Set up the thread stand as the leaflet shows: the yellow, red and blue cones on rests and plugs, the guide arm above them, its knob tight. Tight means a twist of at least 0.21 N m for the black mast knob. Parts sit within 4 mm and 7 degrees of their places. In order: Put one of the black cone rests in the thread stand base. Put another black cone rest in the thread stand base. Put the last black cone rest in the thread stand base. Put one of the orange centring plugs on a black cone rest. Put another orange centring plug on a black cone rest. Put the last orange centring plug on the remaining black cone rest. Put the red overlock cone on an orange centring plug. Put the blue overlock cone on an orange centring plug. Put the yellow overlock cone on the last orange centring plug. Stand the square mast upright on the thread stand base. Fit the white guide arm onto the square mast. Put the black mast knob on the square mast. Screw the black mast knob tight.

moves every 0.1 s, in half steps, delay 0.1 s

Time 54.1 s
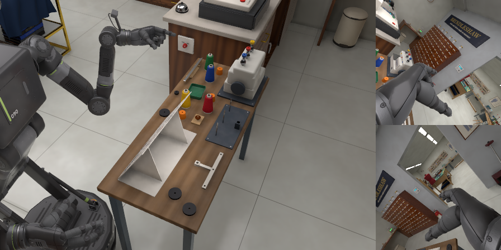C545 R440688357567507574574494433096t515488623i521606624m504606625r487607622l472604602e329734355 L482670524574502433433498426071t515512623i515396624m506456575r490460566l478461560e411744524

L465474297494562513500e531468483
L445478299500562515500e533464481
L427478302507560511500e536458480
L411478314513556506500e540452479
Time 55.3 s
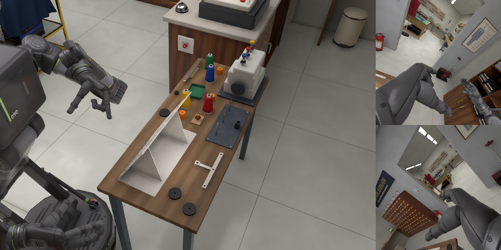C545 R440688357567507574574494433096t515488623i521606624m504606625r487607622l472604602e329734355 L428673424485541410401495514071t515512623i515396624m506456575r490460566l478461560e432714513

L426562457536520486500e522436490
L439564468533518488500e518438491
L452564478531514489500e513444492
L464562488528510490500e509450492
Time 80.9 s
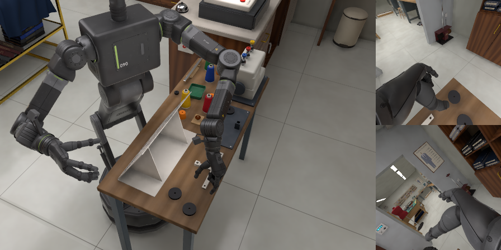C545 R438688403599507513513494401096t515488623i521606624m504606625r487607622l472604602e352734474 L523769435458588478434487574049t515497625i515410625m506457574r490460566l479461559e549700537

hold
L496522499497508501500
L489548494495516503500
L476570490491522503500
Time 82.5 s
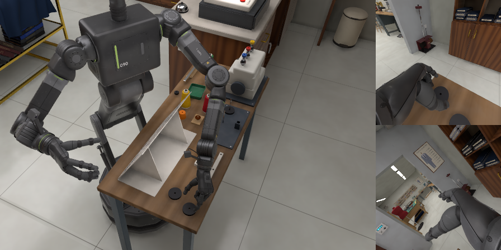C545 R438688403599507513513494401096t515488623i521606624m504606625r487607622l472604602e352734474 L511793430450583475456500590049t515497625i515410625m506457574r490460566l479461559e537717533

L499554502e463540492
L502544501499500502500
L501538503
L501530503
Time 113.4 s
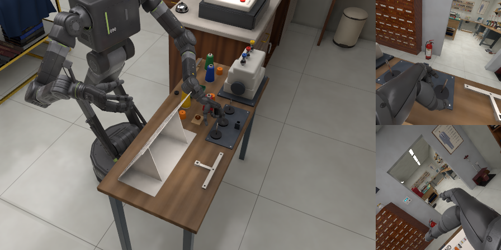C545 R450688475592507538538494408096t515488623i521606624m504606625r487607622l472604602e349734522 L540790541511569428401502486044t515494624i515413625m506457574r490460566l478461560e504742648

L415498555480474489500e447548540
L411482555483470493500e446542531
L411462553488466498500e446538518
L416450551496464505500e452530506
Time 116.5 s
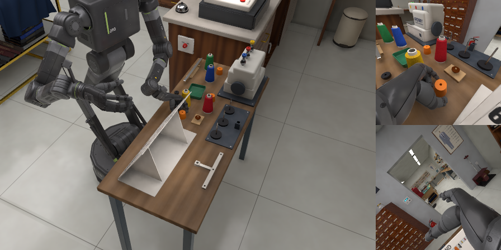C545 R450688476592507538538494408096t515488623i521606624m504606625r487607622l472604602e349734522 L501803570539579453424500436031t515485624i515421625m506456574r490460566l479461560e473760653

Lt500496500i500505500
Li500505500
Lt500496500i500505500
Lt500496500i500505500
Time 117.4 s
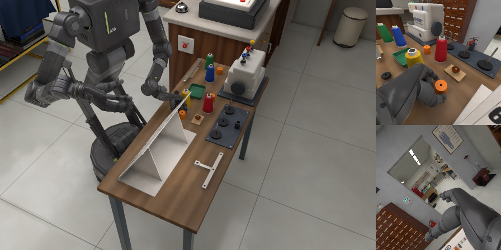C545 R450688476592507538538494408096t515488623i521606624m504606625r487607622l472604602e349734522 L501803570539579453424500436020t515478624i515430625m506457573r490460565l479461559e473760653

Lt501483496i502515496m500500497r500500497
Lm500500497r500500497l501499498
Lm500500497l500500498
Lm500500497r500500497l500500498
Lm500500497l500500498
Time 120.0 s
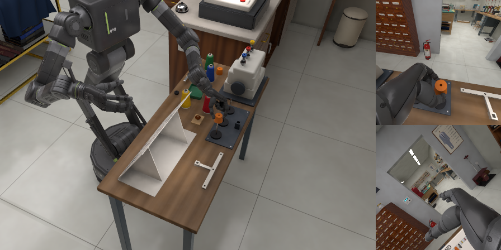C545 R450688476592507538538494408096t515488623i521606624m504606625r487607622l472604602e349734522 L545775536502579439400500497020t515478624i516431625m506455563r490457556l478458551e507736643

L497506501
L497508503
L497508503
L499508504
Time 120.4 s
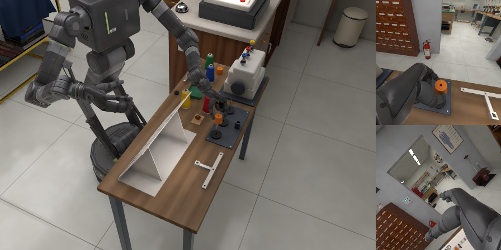C545 R450688475592507538538494408096t515488623i521606624m504606625r487607622l472604602e349734522 L545777536502579439400500496020t515478624i516431625m506455563r490457556l478458551e507737643

L499508502
L499508502
L499508502
L499508502
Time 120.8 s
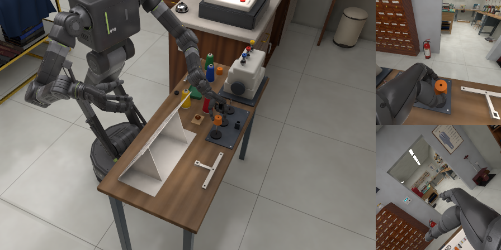C545 R450688475592507538538494408096t515488623i521606624m504606625r487607622l472604602e349734522 L544779536502579439400500496020t515478624i516431625m506455563r490457556l478458551e506738643

L499506502
L499504502
hold
hold
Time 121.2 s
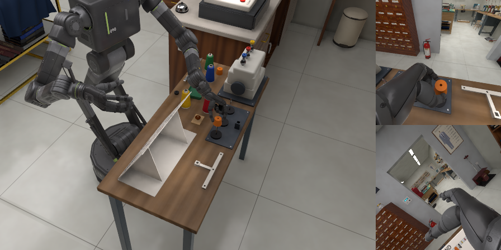C545 R450688475592507538538494408096t515488623i521606624m504606625r487607622l472604602e349734522 L545781536502579439400500496020t515478624i516431625m506455563r490457556l478458551e505738643

hold
L499518504
L501538504
L499552504
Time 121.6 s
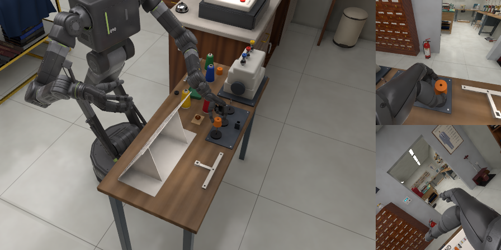C545 R450688475592507538538494408096t515488623i521606624m504606625r487607622l472604602e349734522 L544784536502579439400500497020t515478624i516431625m506455563r490457556l478458551e504739642

L499552502e487508489
L499552502
L501548503t502484497
L499536504
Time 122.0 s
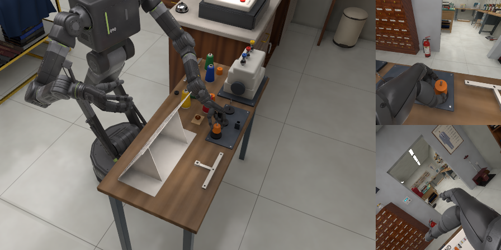C545 R450688475592507538538494408096t515488623i521606624m504606625r487607622l472604602e349734522 L544795536502579439400500497020t515478624i516431625m506455563r490457556l478458551e501741640

L501524504
L499510502
hold
hold
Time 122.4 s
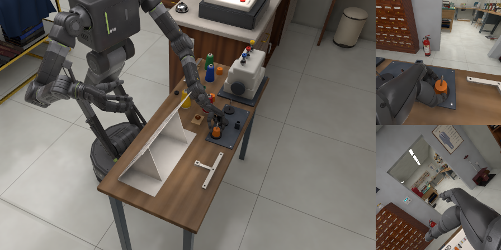C545 R450688475592507538538494408096t515488623i521606624m504606625r487607622l472604602e349734522 L544799536502579439400500496020t516478624i516431625m506455563r490457556l478458551e500742639

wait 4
L501496503
hold
hold
hold
Lt500492499i500507499
Lt500499500i500501500
Lt500501500i500499500
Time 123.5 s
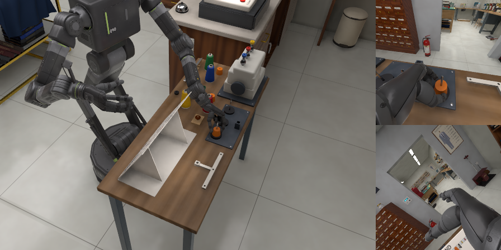C545 R450688475592507538538494408096t515488623i521606624m504606625r487607622l472604602e349734522 L545799536502579439400500496021t516478625i515430625m506455563r490457556l478458551e500742639

Lt500501500i500499500
Lt500502500i500498500
Lt500503500i500498500
Lt500507500i500493500m500501504r500502504l501502502
Li500493500m500501507l500501503
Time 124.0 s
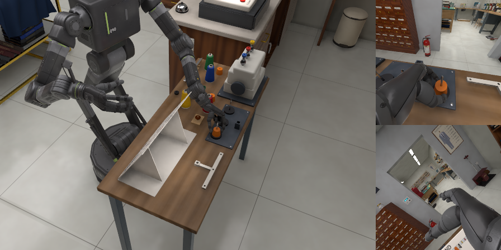C545 R450688475592507538538494408096t515488623i521606624m504606625r487607622l472604602e349734522 L545799536502579439400500496025t516481625i515427625m506455563r490457556l478458551e500742639

Lt499504500m500502507r500502507l501502506
Lt499501500m500500506l500501504
Lm500500504r500500504
Lm500499503r500500502l500500502
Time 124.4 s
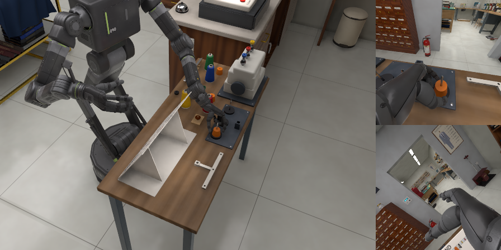C545 R450688475592507538538494408096t515488623i521606624m504606625r487607622l472604602e349734522 L545799536502579439400500496033t515486625i515421625m506457572r490459563l478461557e500742639

Lr500500502
hold
Lm500500501r500500502l500500501
hold
Ll501500501
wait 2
L499468504t500502500i500498500
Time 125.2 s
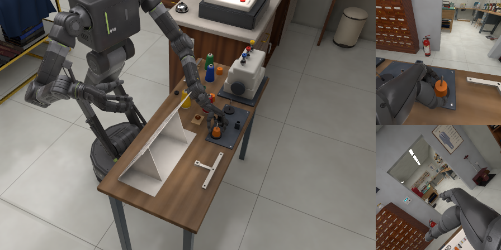C545 R450688475592507538538494408096t515488623i521606624m504606625r487607622l472604602e349734522 L545799536502579439400500496033t515486625i515421625m506456574r490459566l479461559e500742639

L497438510502498501500
L495420530504496501500i500498500e531486540
L489426553506494502500e533488555
L487436580506494502500
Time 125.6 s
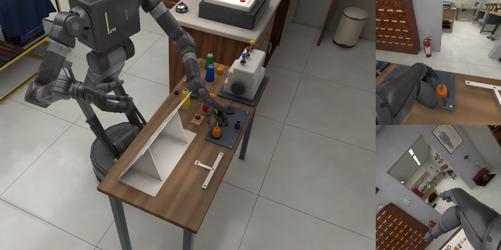C545 R450688475592507538538494408096t515488623i521606624m504606625r487607622l472604602e349734522 L544787540503580441400500495035t515488625i515419625m506456574r490459567l479461559e505740647

L484448596508492502500
L487458605508490502500
L488464608508490502500e517490585
L493468611506488502500e515486591
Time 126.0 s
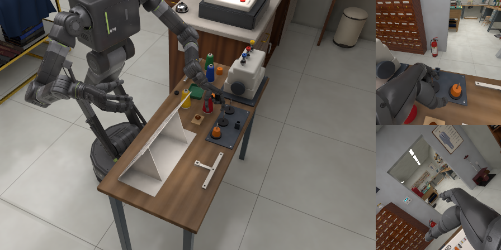C545 R450688476592507538538494408096t515488623i521606624m504606625r487607622l472604602e349734522 L541777559506583445401499488036t515488625i515419625m506456574r490459567l479461559e509739664

L496476610504488501500e508484591
L499488613502488501500e500482597
L503500614500488500500e495478601
L506518613498490499500e488476601
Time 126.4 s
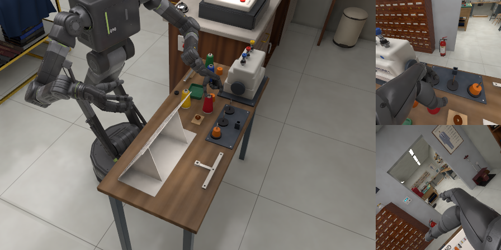C545 R450688476592507538538494408096t515488623i521606624m504606625r487607622l472604602e349733522 L540773581510584447402499480036t515488625i515419625m506456574r490459567l479461559e509735683

L508534606499490497500e484476594
L508552593497490497500
L505562575497492497500
L503562549496494499500
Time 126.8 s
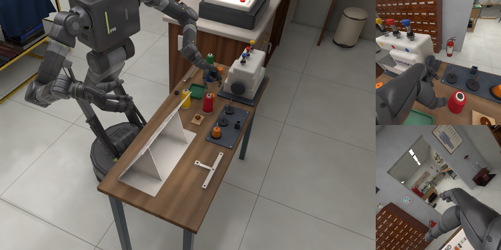C545 R450688476592507538538494408096t515488623i521606624m504606625r487607622l472604602e349734522 L542781601515583446404500473036t515488625i515419625m506456574r490459567l479461559e505732700

L502550526496496499500
L501530509
hold
hold
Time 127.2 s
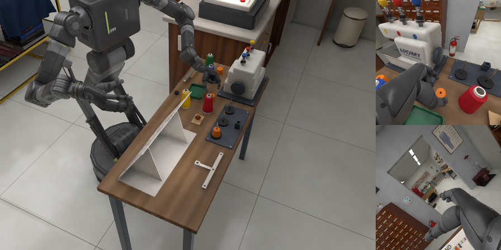C545 R450688476592507538538494408096t515488623i521606624m504606625r487607622l472604602e349734522 L542789606517582445404500471036t515488625i515419625m506456574r490459567l479461559e502733702

hold
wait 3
L501500498
hold
hold
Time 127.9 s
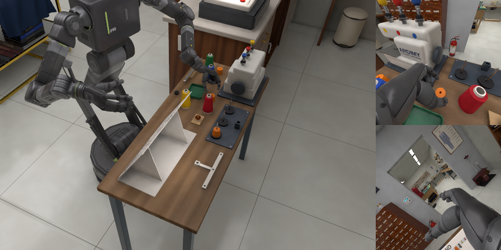C545 R450688476592507538538494408096t515488623i521606624m504606625r487607622l472604602e349734522 L542790606517582445404500471036t515488625i515419625m506456574r490459567l479461559e502734701

hold
L501522503
L501544503500498500500
L499554502e491518489
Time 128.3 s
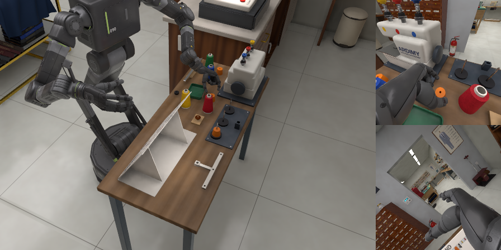C545 R450688476592507538538494408096t515488623i521606624m504606625r487607622l472604602e349734522 L542794606517582445404500471036t515488625i515419625m506456574r490459567l479461559e501735700

L500546500
L502538501
L499532502
L499518502
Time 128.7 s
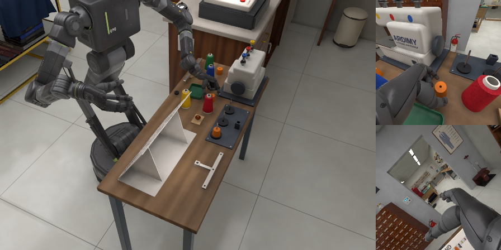C545 R450688476592507538538494408096t515488623i521606624m504606625r487607622l472604602e349734522 L542802606517582445404500470036t515488625i515419625m506456574r490459567l479461559e499738698

hold
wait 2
Lt500495500i500505500
hold
Lt500495500i500505500
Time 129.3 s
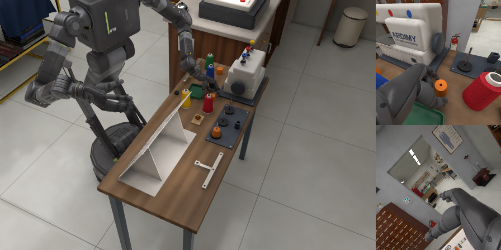C545 R450688476592507538538494408096t515488623i521606624m504606625r487607622l472604602e349734522 L542803606517582445405500470032t515486625i515421625m506456574r490459567l479461559e499739698

Lt500496500i500505500
Lt500496500i500505500
Lt500496500i500505500
Lt500495500i500505500
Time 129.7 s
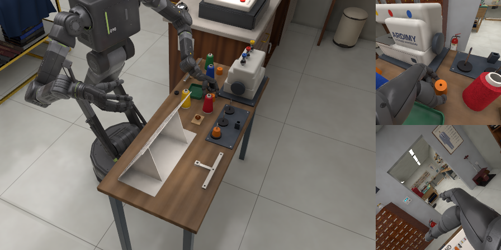C545 R450688476592507538538494408096t515488623i521606624m504606625r487607622l472604602e349734522 L542803606517582445405500470023t515480625i515428625m506456574r490459567l479461559e499739698

Lt500495500i500505500
Lt500498500i500502500
Lt500494499i500506499m500500499r500500499
Lt500488497i501512497m500500497r500500497l500500498
Lt501484496i502516496
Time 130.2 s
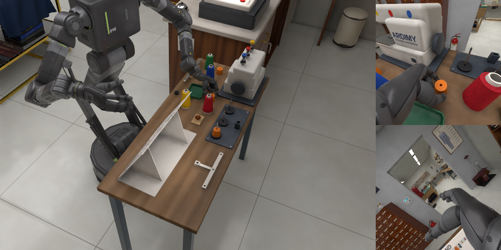C545 R450688476592507538538494408096t515488623i521606624m504606625r487607622l472604602e349734522 L542803606517582445405500470019t515477625i515431625m506456572r490459565l479461558e499739698

Lm500500497r500500497l500500497
Lt501483496i502517496m500500497r500500497
Lm500500497r500500497l501499498
Lm500500497r500500497l501499498
hold
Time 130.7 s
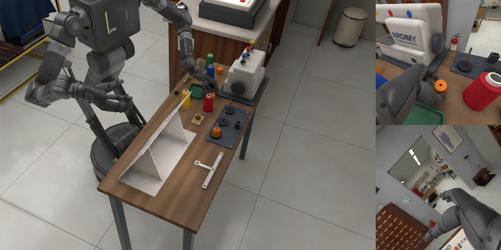C545 R450688476592507538538494408096t515488623i521606624m504606625r487607622l472604602e349734522 L542803606517582445405500470018t515477624i515431626m506456568r490459561l479460555e499739698

L500496500m500500497r500500497l500500498
L503470499502502501500
L506442496504502499500m500500497r500499497l500500498
L518420483508506494500
L528416465511512493500e535474482
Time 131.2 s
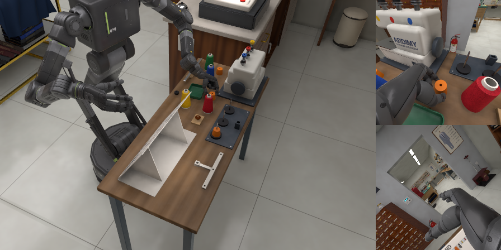C545 R450688476592507538538494408096t515488623i521606624m504606625r487607622l472604602e349734522 L543798606517583447404501471018t515477624i515431626m507456565r490459558l479460553e501737699

L542420448511516493500m500499498r499499499l500499499e543474465
L551430439508516496500e541478457
L559442433502516501500e536482453
L565448435496518505500e534480454
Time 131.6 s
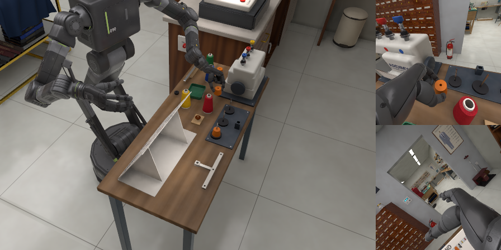C545 R450688476592507538538494408096t515488623i521606624m504606625r487607622l472604602e349734522 L552781595515586451402507482019t515477624i515431626m507455563r490458556l478459551e510731690

L563458442491516508500e530482459
L557468453489512507500e524486466
L540492469492508506500e513494473
L525508481494504504500
